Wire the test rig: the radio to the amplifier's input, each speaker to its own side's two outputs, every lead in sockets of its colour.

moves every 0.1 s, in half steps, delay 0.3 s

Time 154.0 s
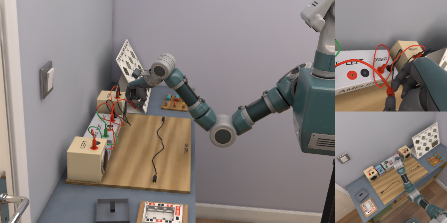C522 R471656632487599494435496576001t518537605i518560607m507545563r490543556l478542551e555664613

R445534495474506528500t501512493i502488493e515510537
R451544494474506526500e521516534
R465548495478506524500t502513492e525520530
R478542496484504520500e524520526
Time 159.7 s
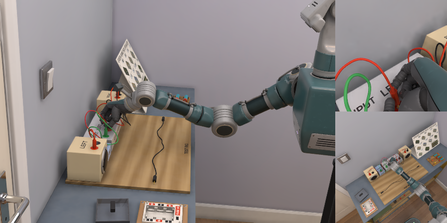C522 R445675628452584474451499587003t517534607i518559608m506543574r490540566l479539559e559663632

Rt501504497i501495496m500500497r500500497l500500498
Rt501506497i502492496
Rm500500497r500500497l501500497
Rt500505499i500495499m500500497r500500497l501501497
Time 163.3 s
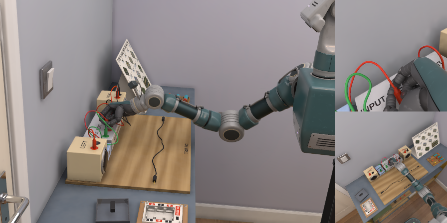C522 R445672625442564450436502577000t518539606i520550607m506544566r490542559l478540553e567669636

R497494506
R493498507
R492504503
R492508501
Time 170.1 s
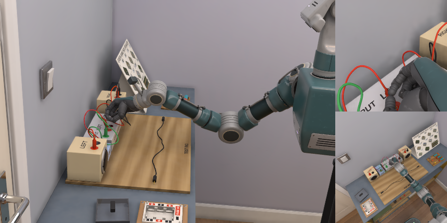C522 R448669629439570463451503587000t518538607i519552608m506543574r490541566l479539560e566670634

R504514498t500502499i500497498m500500499r500500499l500500499
R506518497m500500497r500500497l500500498
R506518497t501501498l501500497
R504516498t501502498m500500497r500500497
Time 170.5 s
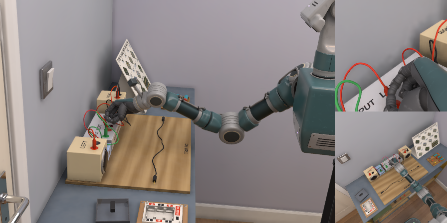C522 R448671629439570463451503587000t517541607i519552609m506543574r490541566l479539560e567670633

R504516498m500500497r500500497l500501498
R504516498r500501498
R504516498l500501499
R504510498
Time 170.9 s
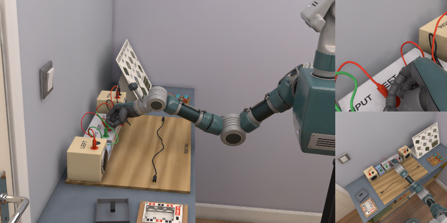C522 R449675629439570463451503587000t518540606i519551608m507543571r490541562l479539557e569672633

Rt500502499i500498499m500501499
hold
hold
hold
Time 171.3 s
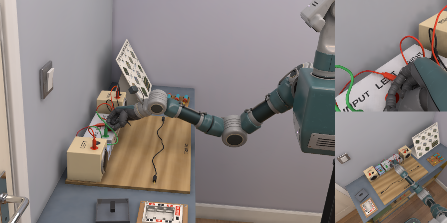C522 R450678629438570463451502587000t518540606i519551608m507543569r490541561l479540555e570673633

Ri500499499l500500499
hold
hold
R502498498502498500500t500501499
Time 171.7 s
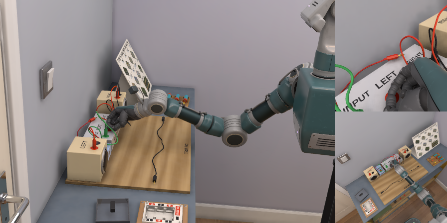C522 R450678629439570463451502587000t517540606i519551608m507544568r490541561l479540555e570673633

R500492498504496496500t500497504i499504504m500499501l501500501
R500484498505494491500t500484513i497520514m500500502r500500502l501499502
R500474498509494487500t498471516i495534516r499500503l500499504
R502470498513490483500t500470512i497534511m500500502l500499504
R504468500514488479500t499479506m500500505r500500502l500500502
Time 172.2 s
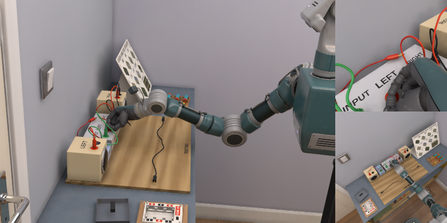C522 R450678629440571464450502586000t517539607i519552609m507544568r490541561l479540555e569672633

R508470503514488479500t499489502l500500501
R512470505514488479500r500499501
R516474505516488478500i501500500r500499501
R518474502516488478500i500499500
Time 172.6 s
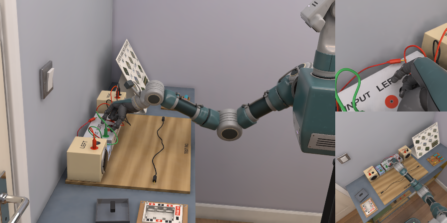C522 R450673629451580466444502583045t517507624i514590625m507544572r490541564l479539559e564667635

R518476504514488479500
R518476504514488479500r500500501
R519476506514488479500
R518476504514488479500
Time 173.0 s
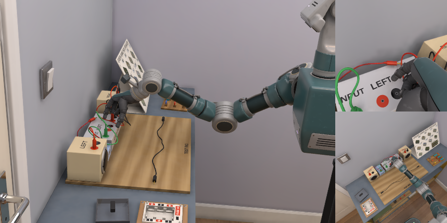C522 R453668630467590471437502578050t515503624i515591625m507544575r490540565l478539559e560660638

R518478502514488481500
R516480503513490483500
R512486501509494487500
R508492499505496491500
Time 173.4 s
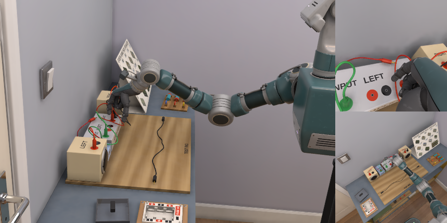C522 R457664632483596478431504572050t515503624i515591625m507544575r490540566l478539559e556654640

R504496498
hold
hold
R502498498 B503500500
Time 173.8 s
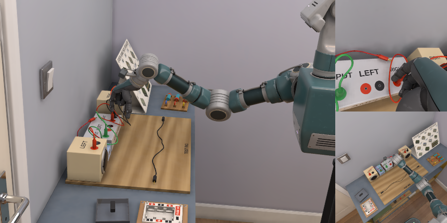C522 R460661633493599484427506569050t515503624i515591625m507544575r490540566l478539559e554650640

B512500500
B525500500
B535500500
B540500500
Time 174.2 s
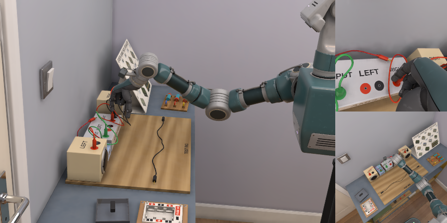C522 R460660633494599484427506568050t515503624i515591625m507544575r490540566l478539559e553650640

B538500500
B530500500
B516500500
hold
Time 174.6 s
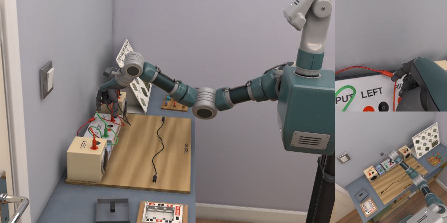C522 R445661635494599484427507568050t515503624i515591625m507544575r490540566l478539559e541650642

hold
hold
hold
hold
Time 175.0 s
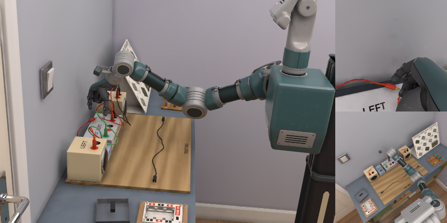C522 R439661635494599484427506568050t515503624i515591625m507544575r490540566l478539559e533650643

hold
hold
hold
hold
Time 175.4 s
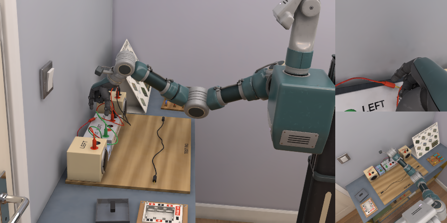C522 R440661636494599484427506568050t515503624i515591625m507544575r490540566l478539559e533650643

R496506500
R490514503
R482526506
R481532508
R481534510
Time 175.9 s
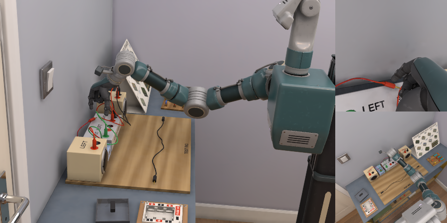C522 R439661636494599484427506568050t515503624i515591625m507544575r490540566l478539559e533650643

R485530507500500500500
R490528503
R496524500
R502520498
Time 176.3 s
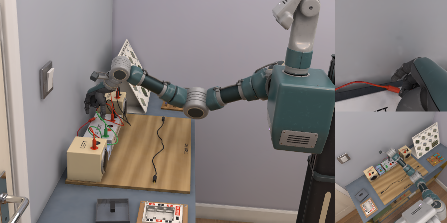C522 R435667638494599484427507568050t515503624i515591625m507544575r490540566l478539559e533650642

R506516497
R512510497
R520502496
R526500494
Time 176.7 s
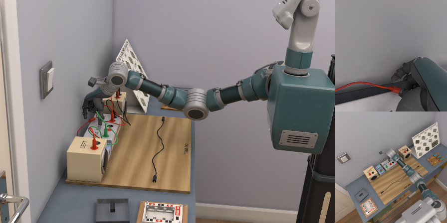C522 R434673638494599484427507568050t515503624i515591625m507544575r490540566l478539559e533651641

R529500491l501500501
R529500491
R530498493
R530498493
